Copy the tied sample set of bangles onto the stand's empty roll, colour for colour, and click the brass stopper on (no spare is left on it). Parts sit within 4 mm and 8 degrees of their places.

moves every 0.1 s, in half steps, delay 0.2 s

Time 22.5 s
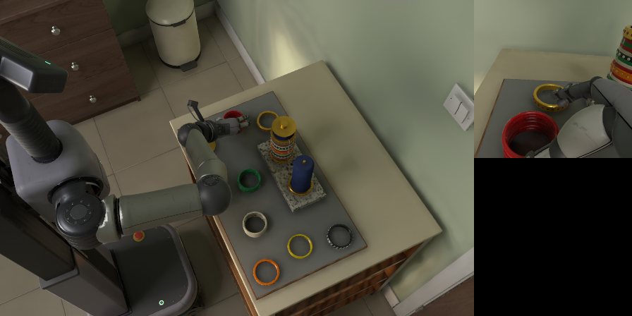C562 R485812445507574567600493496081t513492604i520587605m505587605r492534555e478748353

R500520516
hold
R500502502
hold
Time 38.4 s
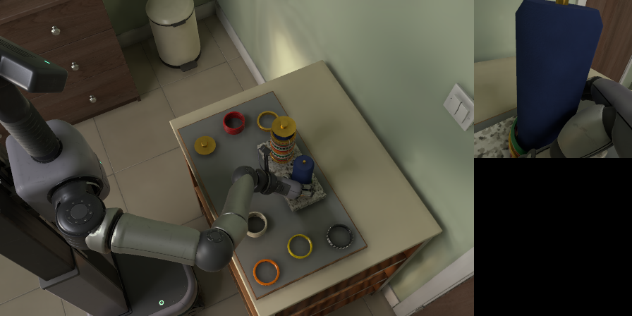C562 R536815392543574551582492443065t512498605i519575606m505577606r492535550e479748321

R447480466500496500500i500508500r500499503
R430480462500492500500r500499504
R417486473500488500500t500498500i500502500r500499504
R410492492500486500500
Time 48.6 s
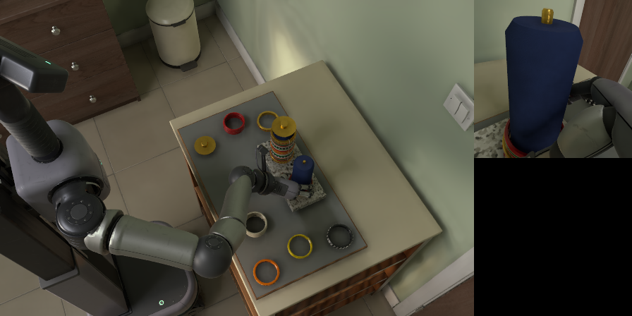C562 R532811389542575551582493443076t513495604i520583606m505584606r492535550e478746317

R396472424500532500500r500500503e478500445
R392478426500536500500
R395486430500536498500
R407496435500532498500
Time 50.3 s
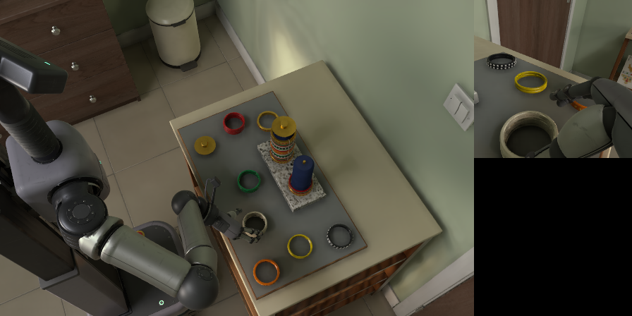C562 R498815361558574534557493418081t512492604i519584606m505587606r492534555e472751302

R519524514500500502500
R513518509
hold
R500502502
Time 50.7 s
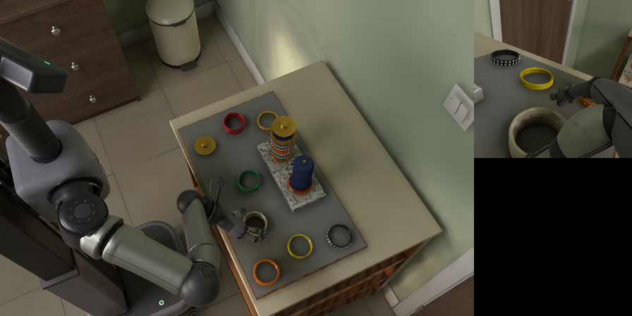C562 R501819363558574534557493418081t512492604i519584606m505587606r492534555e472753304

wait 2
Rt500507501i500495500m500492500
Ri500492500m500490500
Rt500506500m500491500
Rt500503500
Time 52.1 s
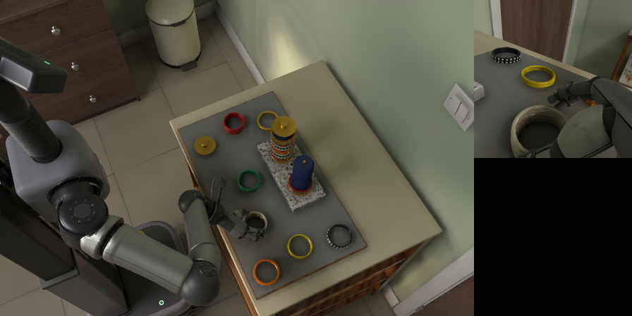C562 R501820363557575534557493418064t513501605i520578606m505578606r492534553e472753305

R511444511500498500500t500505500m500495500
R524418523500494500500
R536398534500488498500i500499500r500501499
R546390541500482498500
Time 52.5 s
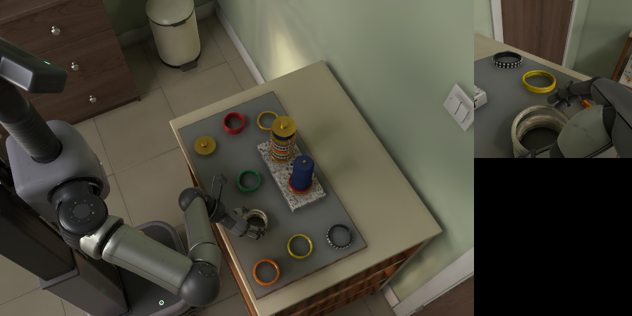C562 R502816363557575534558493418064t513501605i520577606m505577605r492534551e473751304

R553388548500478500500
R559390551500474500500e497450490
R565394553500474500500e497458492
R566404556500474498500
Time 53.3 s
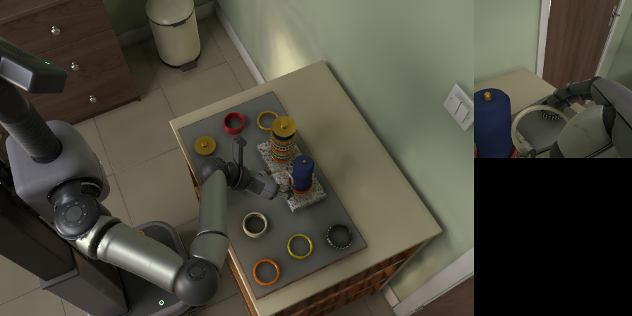C562 R520782379548574547575493434063t513501605i520576606m505577605r492535550e473735302

R557500551500488500500
R549514546500492498500
R534520534
R518514520t499505500
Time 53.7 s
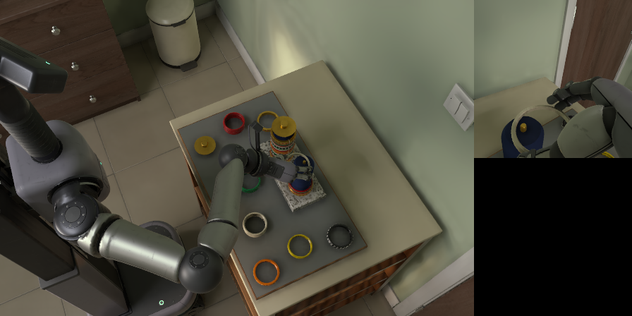C562 R531777388543574552581494442063t513501605i520576606m505577605r492535550e476733308

hold
hold
hold
R498508500
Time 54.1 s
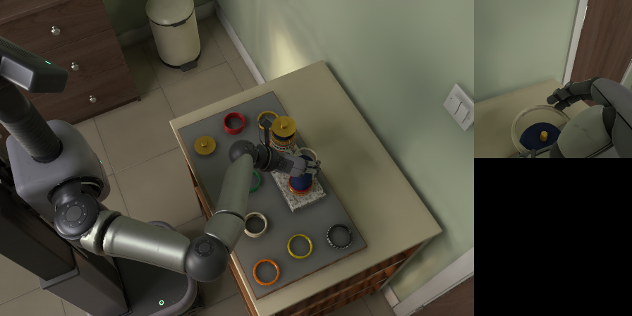C562 R535780392542574552582493443063t513501604i520576606m505577605r492535550e477734312

R496518500
R496526500
R496532500
R498542502
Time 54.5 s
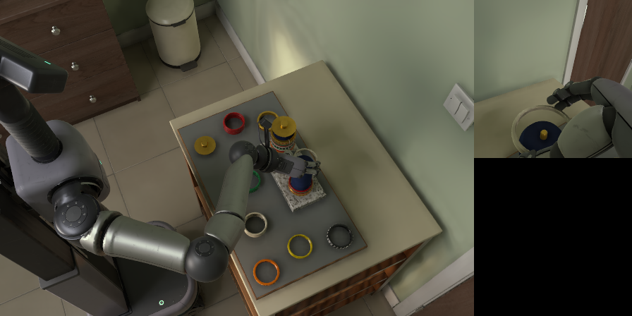C562 R535781392542574553582493443063t513501604i520576606m505577605r492535550e477734312

R498556502
R498572502e503540512
R498586502
R498592500
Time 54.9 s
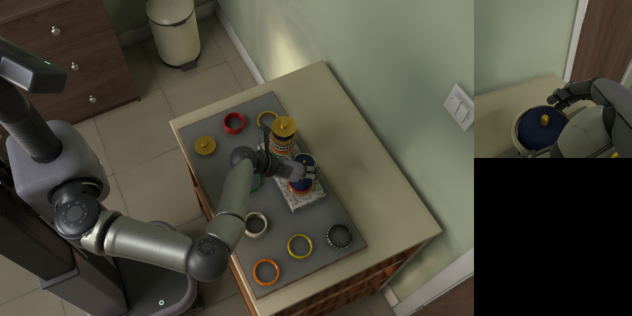C562 R535788392542574553582493443063t513501604i520576606m505577605r492535550e478737313

R496594502
R496582502
R498564502
R498538500
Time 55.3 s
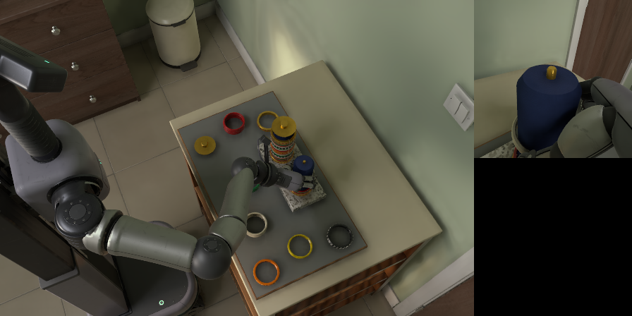C562 R535803392542574552582493443063t513501604i520576606m505577605r492535550e478744316

R498518500
hold
hold
hold
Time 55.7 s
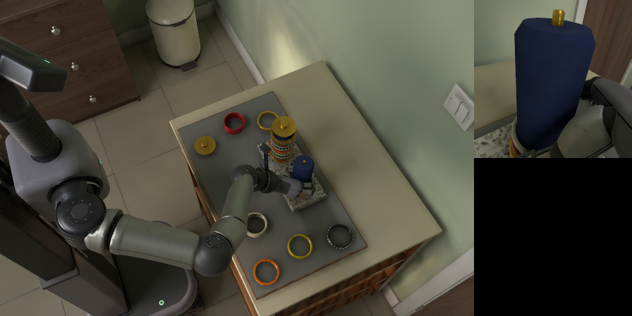C562 R535812392542574553582493443063t513501604i520576606m505577605r492535550e478748319

R498496502t499504501m500496500
R498494502t500501500m500499500
Rt500499500i500501500m500501500
R496492498t500498500i500503500m500502500
R490488485t500497500i500504500m500503500
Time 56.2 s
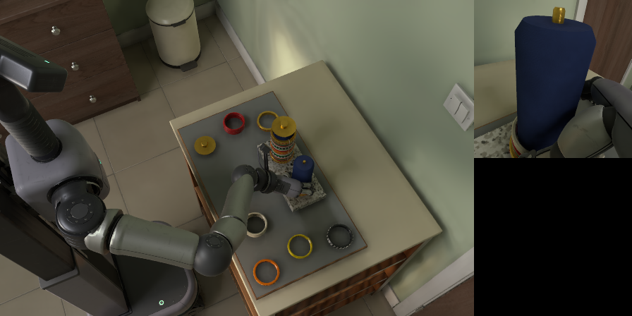C562 R535812392542574552582493443064t512500604i520576606m505578605r492535550e478748319

R481482468t500496500i500505500m500505500
R482480448500502500500t500493500i500508500m500507500r500499503
R489482434500504500500r500499504e481492437
R504488426500510500500r500499504
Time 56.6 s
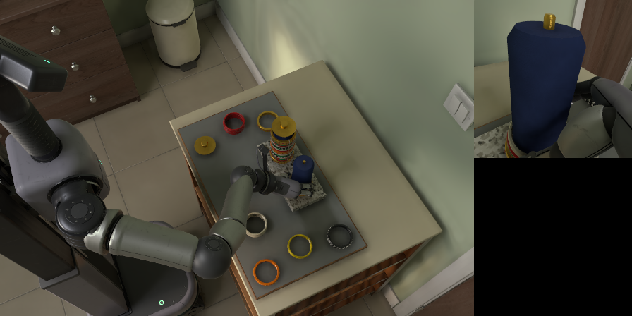C562 R534811390542574552582493443070t512497604i520580606m505581605r492535550e478747316

R519494422500514502500r500500503
R536498411500522502500r500500502
R551506403498528500500
R565514401498530500500
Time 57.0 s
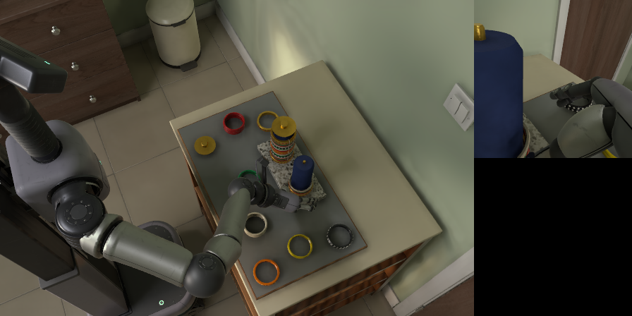C562 R534808378545574551579493440081t512492604i520586606m505586605r492534554e475746306

R573524407498530500500
R575532420500524500500
R574538436500518500500
R563538459e508526523
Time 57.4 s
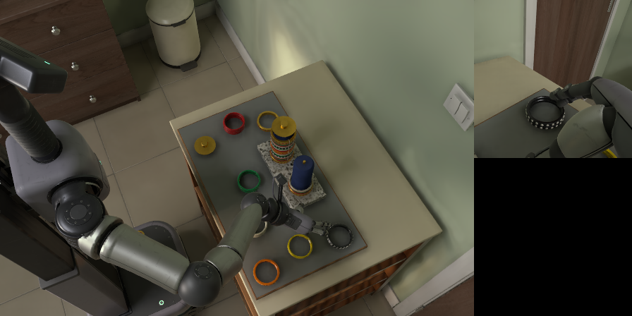C562 R545811361552574542569493428081t512492604i520585606m505586605r492534555e473745303

R549536479
R529522491
hold
hold
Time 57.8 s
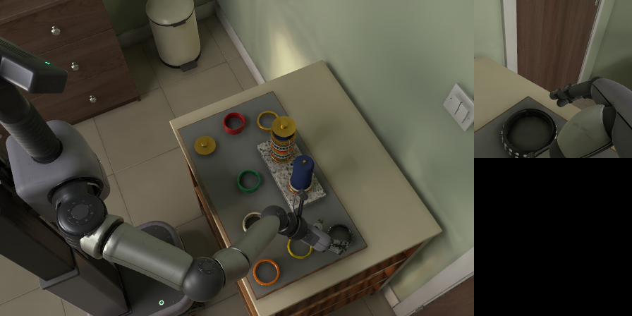C562 R556817352554575538563494423081t512492604i520585606m505586605r492534555e474749306

hold
hold
R503508506
R511518511
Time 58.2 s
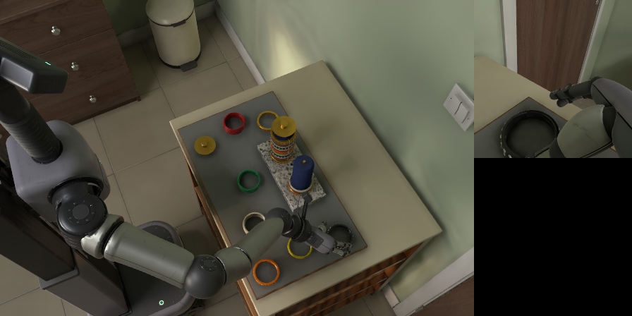C562 R558819352555575538563494422081t512492604i520585606m505586605r492534555e475750308

R515524514498500498500
R515524514
R511516511
hold
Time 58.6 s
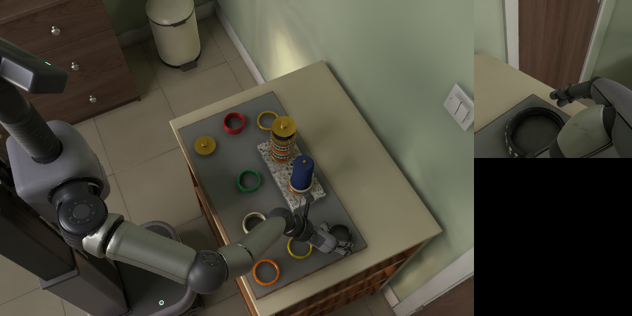C562 R560822353555574538563493422081t512492604i520585606m505586605r492534555e475751310

hold
R498498500
hold
hold
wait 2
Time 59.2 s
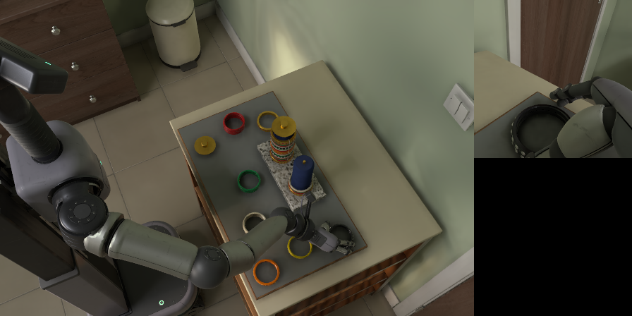C562 R561824354555574538563493422081t512492604i520585606m505586605r492534555e476753313

R500496500
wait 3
R498498500t500507501i500498500m500496500
Ri500491500m500495500
Rm500495500
Rt500504500m500495500
Rt500503500i500501499m500495500
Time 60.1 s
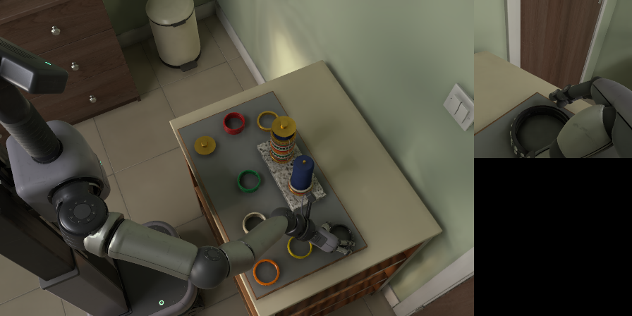C562 R561823354555574538563493422074t512497605i520582607m505583605r492534555e476753313

Rt500503500i500500499
Rm500499500
Rt500505501i500498500m500498500r500500498
hold
Rt500506500i500497500m500496500r500500497
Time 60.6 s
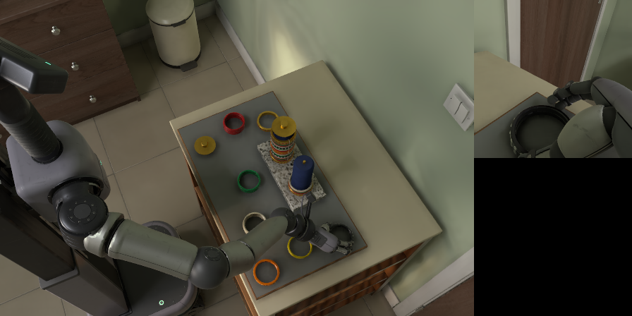C562 R561824354555574538563493422065t513500605i520576605m505579605r492534555e476753313

R498492502t500505500i500498500
R495474506t500504500m500495500r500500498
R493452509t500504500i500499500r500500498
R484420520500496500500m500494500
R476396534500494500500t499505500r500501498
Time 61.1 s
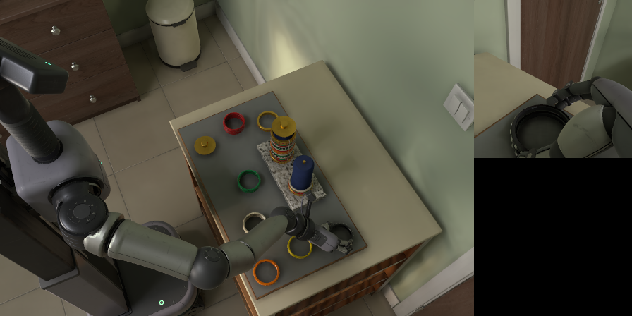C562 R561821354555574538563493422062t513501605i520574605m505580605r492534552e476752313

R467380545500488500500
R462376554500484500500e488450462
R457378560500480500500
R455382563500478500500
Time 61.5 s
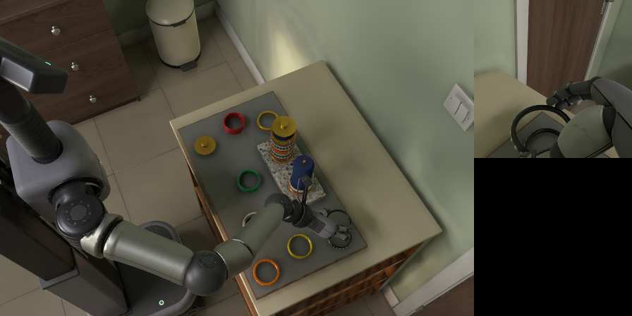C562 R557805360554574540566493425062t512501605i520573605m505579605r492535550e476744308

R454390569500478500500
R452404573500480500500i500499500
R451424575500482500500
R451444575500484500500m500495500
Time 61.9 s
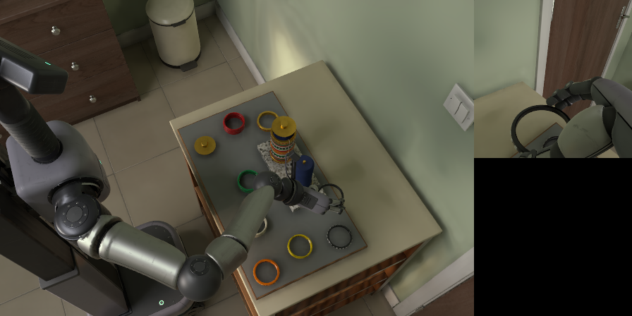C562 R550785371548574546575493434062t512501605i520573605m505579605r492535549e474737304

R451468575500486500500t500504500m500496500r500500501
R449490575500490500500i500501500e514500534
R452510567500492500500t500503500r500500502
R460520556t500502500m501497500
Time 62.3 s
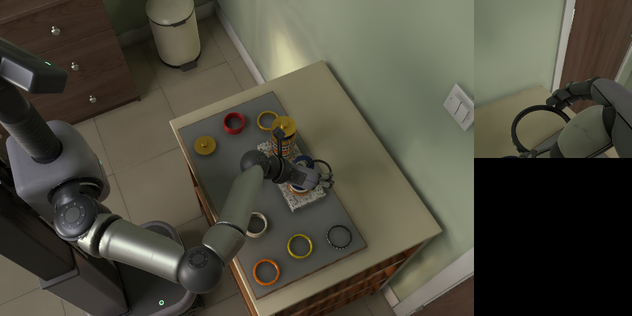C562 R542777383544574550580493441062t512501604i520572605m505579605r492535550e475732306

R472518535i500501500r500499502
hold
Rm500497500
Ri500501500r500500501
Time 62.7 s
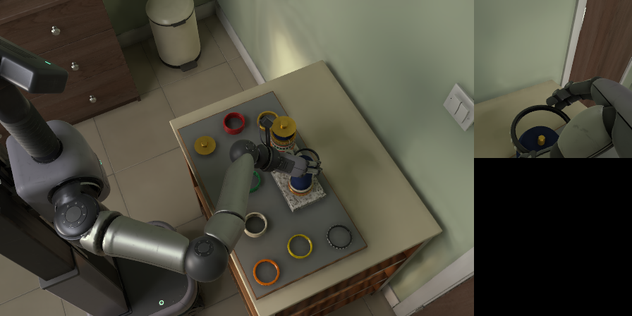C562 R536779392543574552582493443063t512500604i520573605m506579605r492534552e477733312

hold
Rr500500501
hold
R498500502
R498510502t501502501
R498522502
R498532502
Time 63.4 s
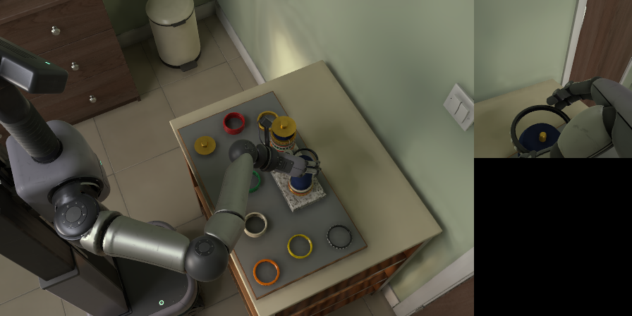C562 R535780392543574552582493443064t512500604i520574605m506579605r492534553e477733312

R498538502t500507500i500498500m500496499
R498558502t500508500m500496500r500500498
R498578502
R498598502m500495500r500500498
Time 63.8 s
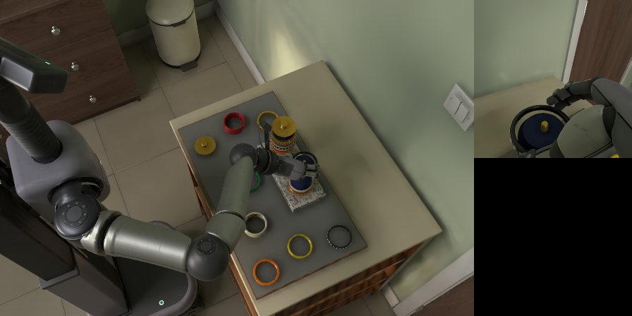C562 R535786392543574552582493443063t513501605i520573605m506579605r492534553e478735313

R498606502t500504500m500495500r500501498e504554523
R498598502t500503500i500501500m500496500r500501499
R498580502t500502500
R498550502r500500501
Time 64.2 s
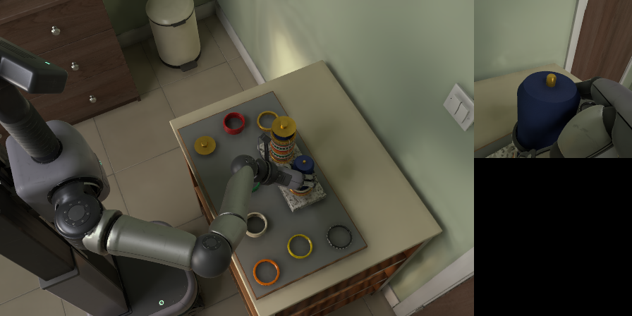C562 R535802392543574552582493443062t513501604i520573605m505579605r492535551e479741316

Rm500497500r500499502
Ri500501500
hold
Rt500502501r500500501
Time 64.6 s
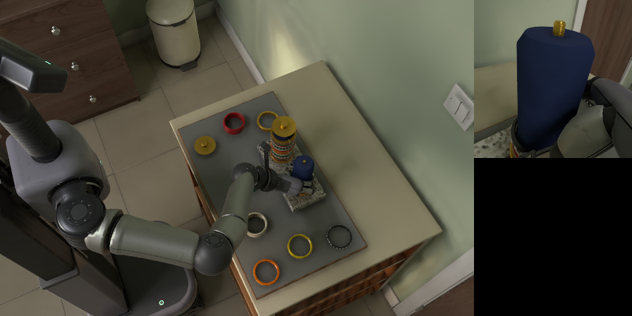C562 R536810392543574552582493443063t513500604i520573605m505579605r492534552e479747319

hold
Rr500500501
Rt500503500m500498500
Rt500501500m500499500
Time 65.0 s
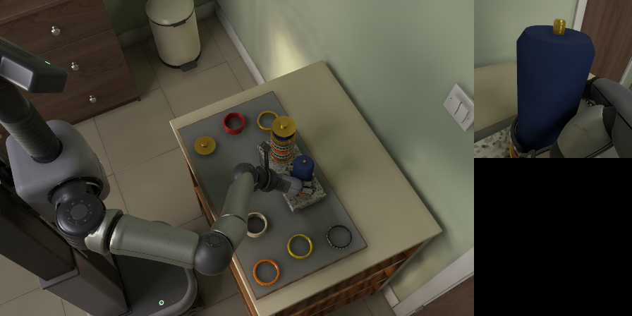C562 R535810392543574552582493443064t513500605i520574605m505579605r492534553e479747319

R498496502t500499500i500501500m500501500r500500499
R498494502t500497500i500502500m500502500
R496492500t500496500i500504500m500504500
R485488488t500495500i500506500m500505500
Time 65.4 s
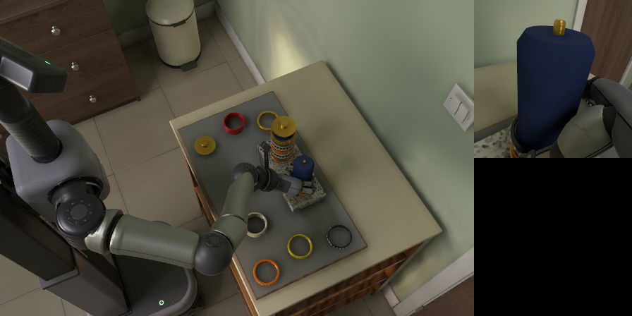C562 R535810392543574552582493443065t513499605i520574605m505580605r492534553e479747319

R472484477t500494499i500509500m500506500r500500502
R455480467i500509500
R441480465500498500500t500498500r500500502
R431486472r500500502
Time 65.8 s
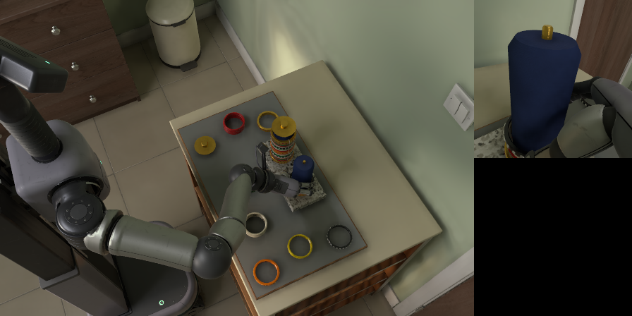C562 R533808390543574552582493443078t513493604i520583605m505585605r492534553e478746317

R422494481500496500500
R406500492500494500500e487508468
R391506500500492502500
R388514514500492502500
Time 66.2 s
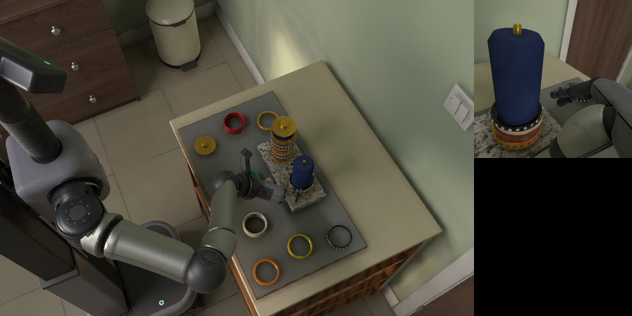C562 R521807385542574552583493444081t513492604i520587605m505587605r492534555e476744309

R391520524500492500500
R408530534500494500500
R425536538500496500500
R451538539
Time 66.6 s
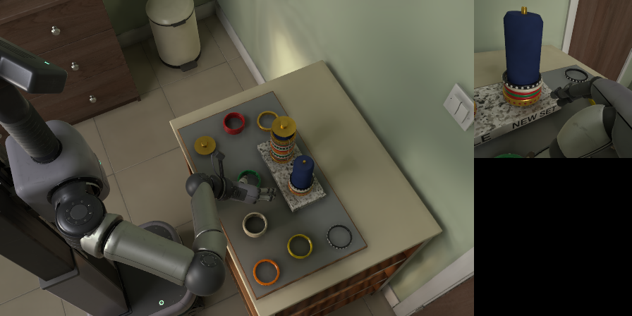C562 R503809387539574554585493448081t513492604i520587605m505587605r492534556e475747308

R474536535
R489524523
R495512511
hold
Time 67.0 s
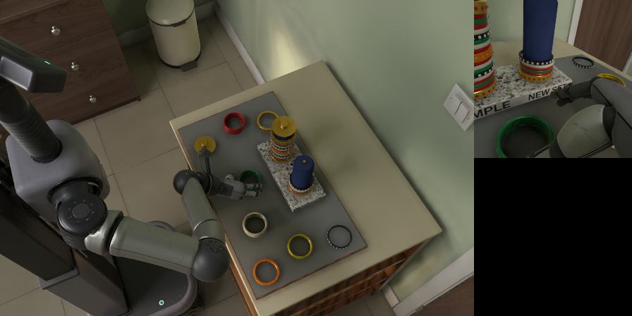C562 R495815393538574555586493449081t513492604i520587605m505587605r492534556e477753317

R498500502
hold
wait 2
R503508506
R509518513
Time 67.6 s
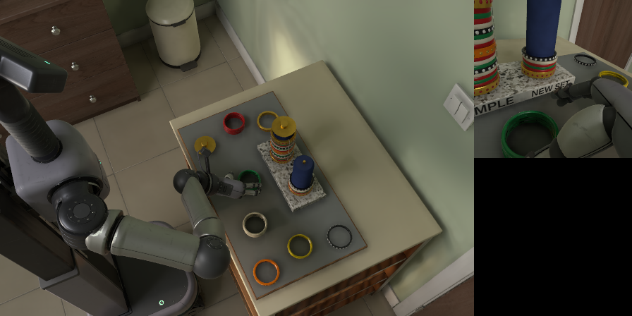C562 R495816394538574555586493449081t513492604i520587605m505587605r492534556e477754319

R512524519
R512524519
R506518515e499514510
hold
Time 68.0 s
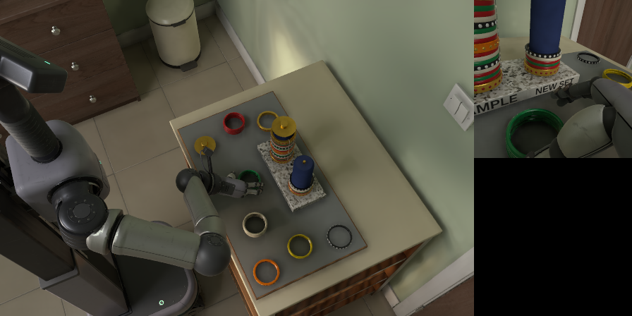C562 R497819396538574555586493449081t513492604i520587605m505587605r492534556e477755321

hold
hold
Rt500506500i500497500m500496500
Rt500507500i500489500m500489500
Rt500506500m500494500
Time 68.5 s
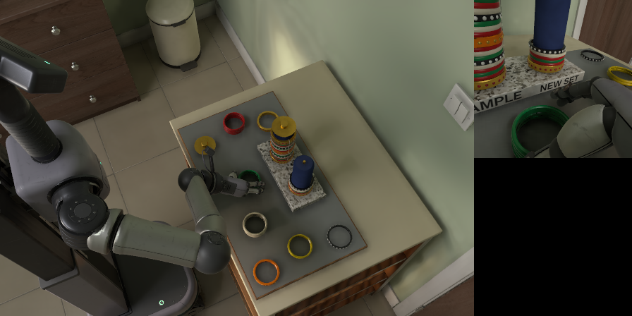C562 R497821397538574555586493449081t513492604i520587605m505587605r492534556e477757322

Rt500506500i500496500m500495500
hold
Rt500508501i500499500m500496500r500500498
Ri500497500
R500498502m500495500r500500497
R500494502
